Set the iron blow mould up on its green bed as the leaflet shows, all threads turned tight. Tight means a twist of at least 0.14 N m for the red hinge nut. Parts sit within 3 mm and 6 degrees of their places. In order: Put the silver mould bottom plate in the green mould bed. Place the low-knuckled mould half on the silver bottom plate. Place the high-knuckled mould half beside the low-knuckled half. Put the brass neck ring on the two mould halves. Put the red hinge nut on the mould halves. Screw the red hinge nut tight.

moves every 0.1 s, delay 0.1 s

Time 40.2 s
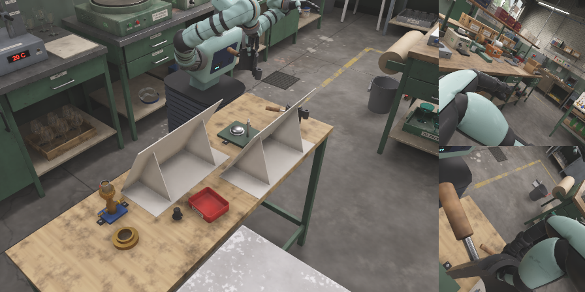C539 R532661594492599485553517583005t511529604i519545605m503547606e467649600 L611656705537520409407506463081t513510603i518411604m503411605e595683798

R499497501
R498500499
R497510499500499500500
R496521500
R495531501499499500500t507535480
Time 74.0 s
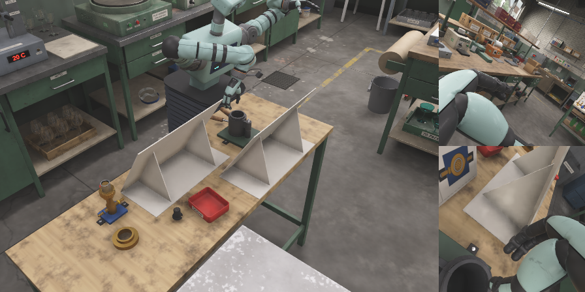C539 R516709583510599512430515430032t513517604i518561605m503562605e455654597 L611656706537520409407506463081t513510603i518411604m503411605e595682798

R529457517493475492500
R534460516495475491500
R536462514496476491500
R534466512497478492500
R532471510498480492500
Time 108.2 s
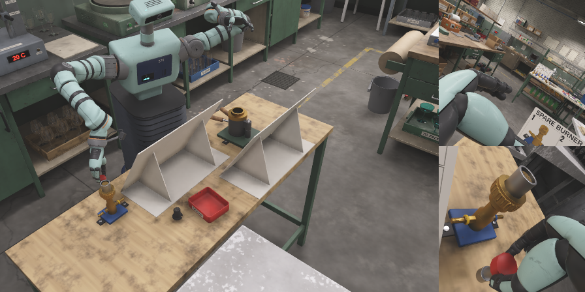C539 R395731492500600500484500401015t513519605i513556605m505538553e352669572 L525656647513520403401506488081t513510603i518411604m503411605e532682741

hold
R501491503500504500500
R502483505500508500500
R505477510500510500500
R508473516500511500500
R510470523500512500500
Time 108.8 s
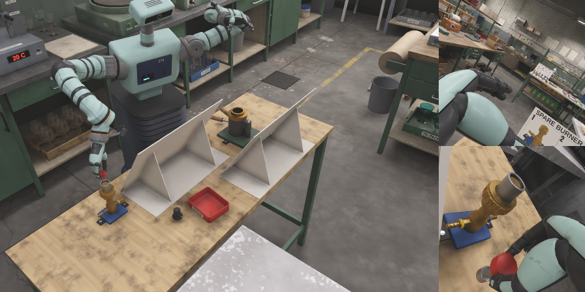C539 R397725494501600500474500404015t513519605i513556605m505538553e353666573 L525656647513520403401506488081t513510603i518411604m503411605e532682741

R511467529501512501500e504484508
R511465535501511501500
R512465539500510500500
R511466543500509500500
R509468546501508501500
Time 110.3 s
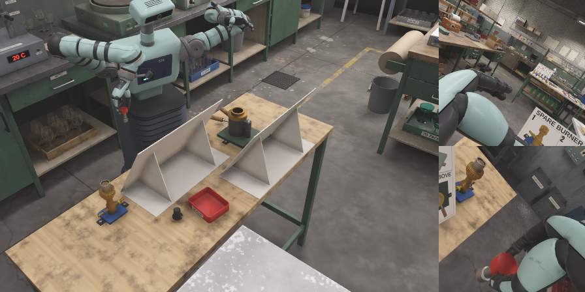C539 R410696549500600500440500420015t513519605i513556605m505538553e351647586 L525656647513520403401506488081t513510603i518411604m503411605e532682741

hold
hold
B501502501
R499499500 B504510505
B508520510
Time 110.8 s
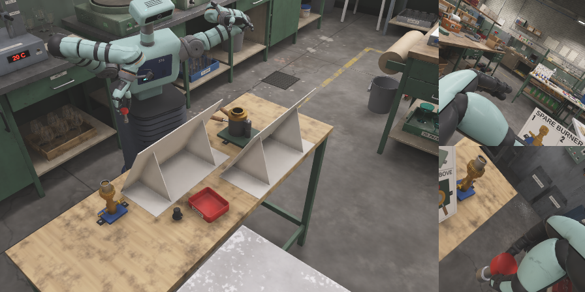C539 R411696549501600500440501420015t513519605i513556605m505538553e351647585 L525656648514520403401506487081t513510603i518411604m503411605e533682741

B512529514
Rt502518495i502484495 B515538518
B518547522
B520553525
B521557528
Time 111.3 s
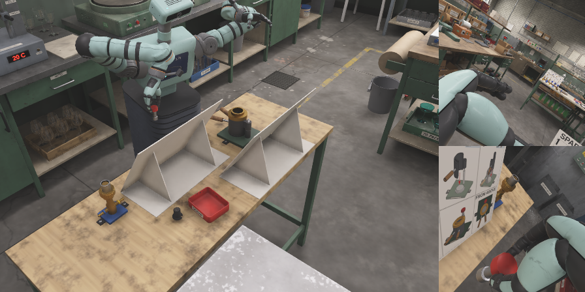C539 R438697554501600500445501416015t513520604i512556605m505538553e377647587 L547656659519520404402506481081t513510603i518411604m503411605e549683753

B522559529
B523560529
B523559528
B521556527
B519551525
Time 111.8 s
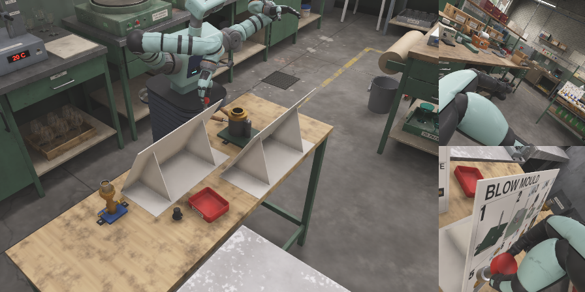C539 R492697569500600500455500411015t513520604i512556605m505538553e423647593 L587656686531520407405506470081t513510603i518411604m503411605e575682778

B517544521
B514536517
B511527513
B507517508
hold
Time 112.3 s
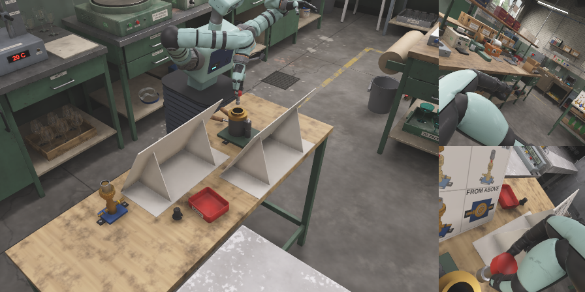C539 R520696580500600500461500408015t513520604i512556605m505538553e453647601 L608656704537519409407506464081t513510603i518411604m503411605e591682796

Rt501517495
hold
hold
hold
hold
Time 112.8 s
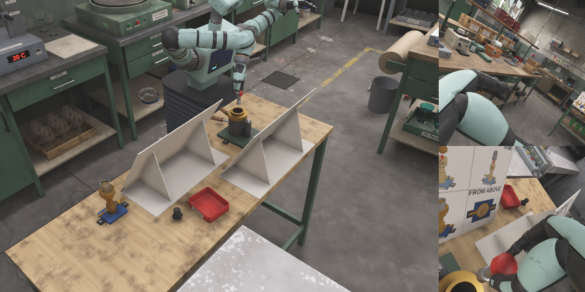C539 R522696581501600500462501408015t513520604i512556605m505538553e456647601 L608656705537520409407506463081t513510603i518411604m503411605e593682797

hold
hold
hold
R499492500
R502486500500499500500
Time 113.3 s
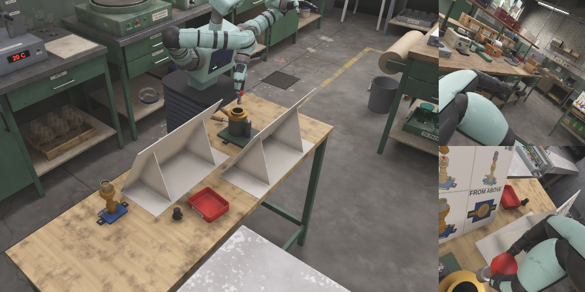C539 R522696581500600500462500408015t513520604i512556605m505538553e456647601 L609656705537520409407506463081t513510603i518411604m503411605e593682797

R509492497500493500500
R516504494500488499500
R518515493500486499500
R515523494500486500500
R510524496500489500500
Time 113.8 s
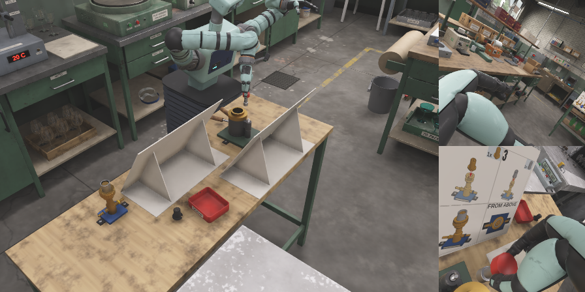C539 R529698578500600501479501402015t513520604i512556605m505538553e458648600 L609656705537520409407506463081t513510603i518411604m503411605e593682797

R505521499500492499500
R501516500500494499500t500517496
R499511500
R499505501500499499500
hold
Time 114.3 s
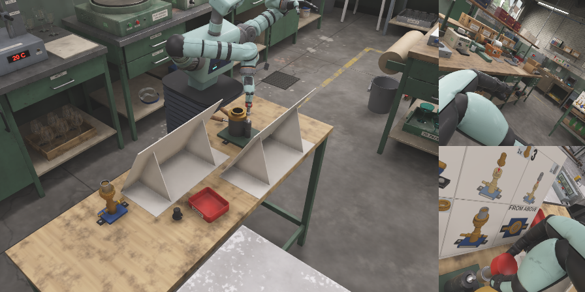C539 R532708577500600501490501400015t512519604i512556605m505538553e459653597 L609656705537520409407506463081t513510603i518411604m503411605e593682797

R499499500
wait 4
R499498500
hold
hold
R499499500
R499501500
R499503500
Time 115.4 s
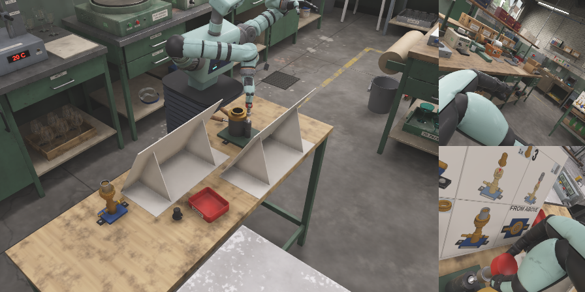C539 R532709577501600501491501400015t512519604i512556605m505538553e459653596 L609656705537520409407506463081t513510603i518411604m503411605e593682797

R499503501
R499503501
R499503501
R500503501
R500504500501500500500
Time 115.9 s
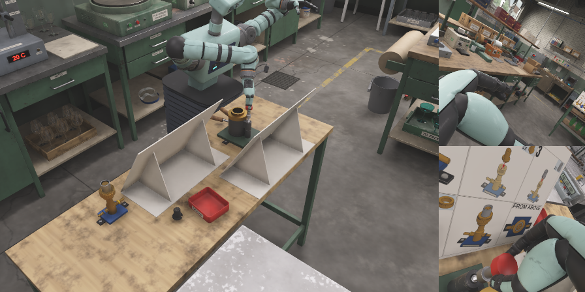C539 R532711577501600501490501400015t512519604i512556605m505538553e459654596 L609656705537520409407506463081t513510603i518411604m503411605e593682797

R499504500
R498503500
R498503501
R499504501
R499503500
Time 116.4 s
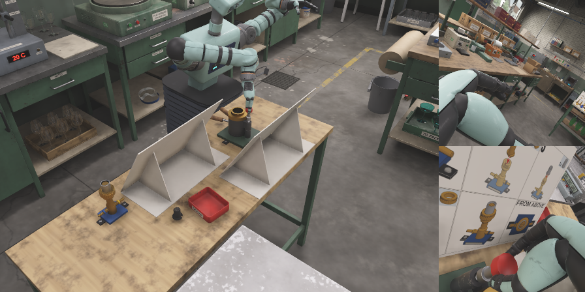C539 R532714577501600502490502400015t512519604i512556605m505538553e460655595 L609656705537520409407506463081t513510603i518411604m503411605e593682797

R499501500
hold
hold
R498500500500523500500t503526491i504477491
R498500500500546500500t503531488i505472487
R499500500500554501500t504532487i506471487
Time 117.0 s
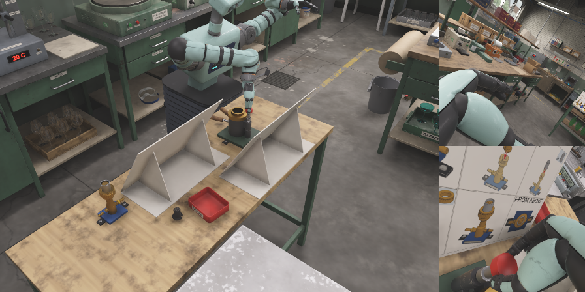C539 R532715577501600502476502403015t512519604i512556605m505538553e464655595 L609656705537520409407506463081t513510603i518411604m503411605e593682797

R498500500500555501500
R497500501499554500500t506532487i505471487
R497500501499554500500
R498500501500555500500
R498500501500555500500
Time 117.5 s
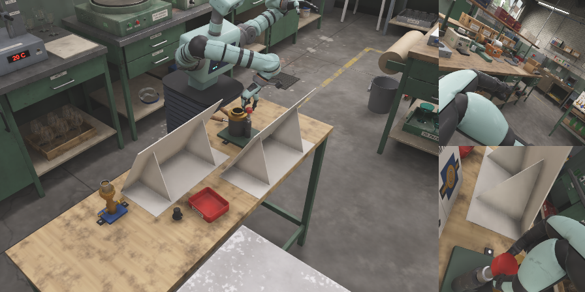C539 R532715577502600500404502471014t510520604i512556605m505538553e483655599 L609656705537520409407506463081t513510603i518411604m503411605e593682797

R498500501500554500500
R499500502500554500500
R499500502500555500500
R499500501500555500500e486521484
R499500501500554500500
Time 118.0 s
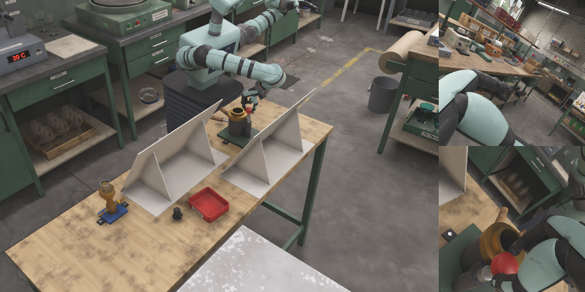C539 R531715577501600498427502569014t511520604i513556605m505538553e485665594 L609656705537520409407506463081t513510603i518411604m503411605e593682797

R500500502501551500500t506531487
R500500501501532499500
R499499501501511499500
hold
hold
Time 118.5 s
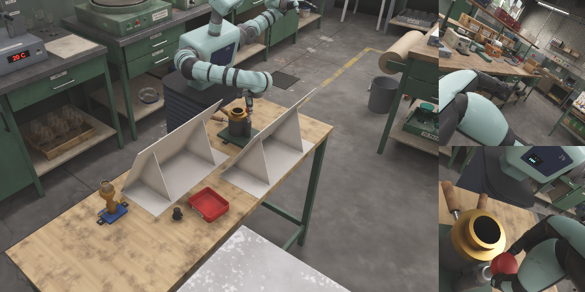C539 R532715578499600499488501599014t512520604i512556605m505538553e474673588 L609656705537520409407506463081t513510603i518411604m503411605e593682797

R499500501t504524492i504477491
Rt501509498i501492498
R499500501499499500500t499500500i500501500
R499500500499495500500t500499500i500501500
R500500500500476500500t500499500i500502500
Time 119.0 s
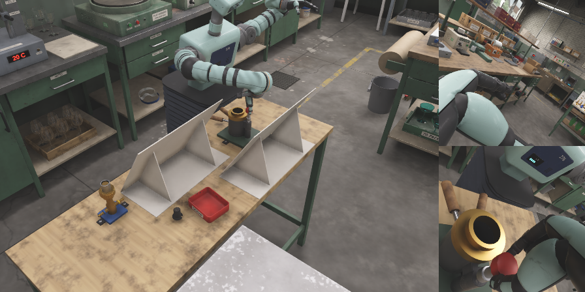C539 R532715578499600498486502599017t512518604i512558605m505538553e474673588 L609656705537520409407506463081t513510603i518411604m503411605e593682797

R500499500501457500500t500498500i500502500
R501497501501448500500t500495500i501505500m500500501
R501496501500445500500t500495500i501506500m500499505
R499496501500445500500m500498506
R498497501500445500500t501499500i500502500m500499506
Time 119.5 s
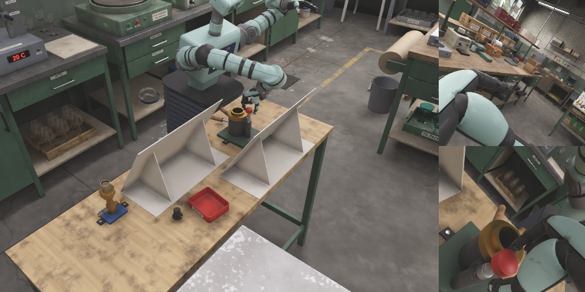C539 R532715577501600500422501563023t512515604i513563606m505537554e487663596 L609656705537520409407506463081t513510603i518411604m503411605e593682797

R498498500499444501500m500500505
R498499500499444501500
R498499500499445500500
R498498500500446500500m500500501
R499498501500446500500
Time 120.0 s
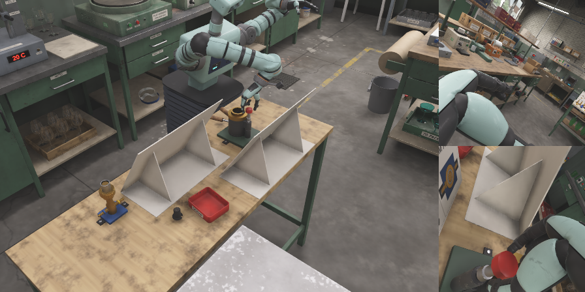C539 R532715577500600500412500452025t513514604i513565606m505536562e483653601 L609656705537520409407506463081t513510603i518411604m503411605e593682797

R499498501500446500500
R498498500500446500500
R498499500500446499500
R499499500501446499500
R499499500501447500500
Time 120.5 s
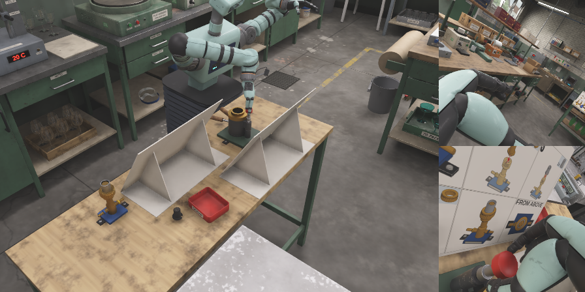C539 R532715578500600499500499400025t513514604i513565606m505536562e462652598 L609656705537520409407506463081t513510603i518411604m503411605e593683797

R498499500501446500500
R498499499501450499500
R498498499500470498500
hold
R500499500501499500500
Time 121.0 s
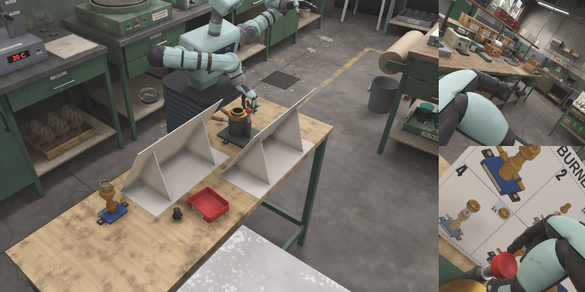C539 R532715578500600499572499430025t513514604i513565606m505536562e441662595 L609656705537520409407506463081t513510603i518411604m503411605e593683797

R500499500
hold
Rt500503500i500497500
Rt500505500i500494500
R499499501500501500500
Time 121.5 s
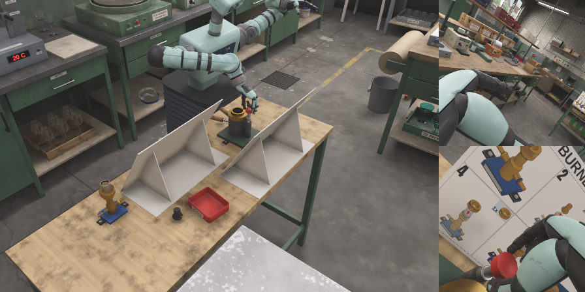C539 R532715577500600499572500430023t513515604i513564606m505536562e440662595 L609656705537520409407506463081t513510603i518411604m503411605e593682797

Rt500504500i500494500
R499498500500501500500t500504500i500494500
R499498500t500504500i500498500
R499499501500501500500t500504499i501494498
Rt501516496i502482495m500500498
